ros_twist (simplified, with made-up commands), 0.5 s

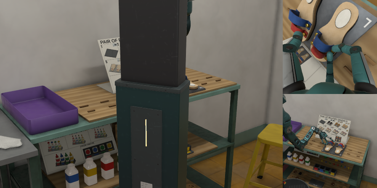R 514 228 58, 46 -22 -86, -77 37 -51, 59, tips 0 -86 151, 13 8 145, -11 6 145. Base. Camera -1228 -475 636, 86 40 -32, 42 -91 -1

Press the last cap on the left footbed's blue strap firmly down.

twist: {linear: {x: 0.000, y: -0.001, z: 0.036}, angular: {x: 0.00, y: 0.00, z: 0.00}}
gripper: {position: 0.026}
thumb: {thumb_x: 0.000, thumb_y: 0.053, thumb_z: 0.002}
index: {index_x: -0.011, index_y: -0.007, index_z: -0.011}
middle: {middle_x: 0.011, middle_y: -0.006, middle_z: -0.010}
cmd_vel: {linear: {x: 0.000, y: 0.000}, angular: {z: 0.000}}
